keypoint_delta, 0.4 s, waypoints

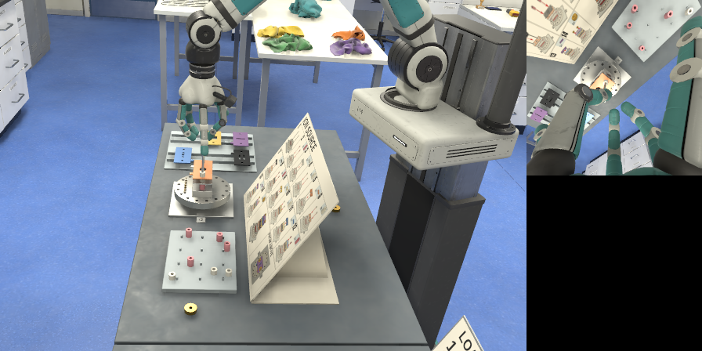R -107 557 1146, 0 100 0, -99 0 14, 23, tips 0 -20 146, 113 -37 129, 11 16 147, -11 16 146, -113 -37 129. Base. Camera 793, 4 50 87, 100 -8 0

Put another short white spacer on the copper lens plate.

R486536385499499520502500483i499500501m500499500r500500500l499500499
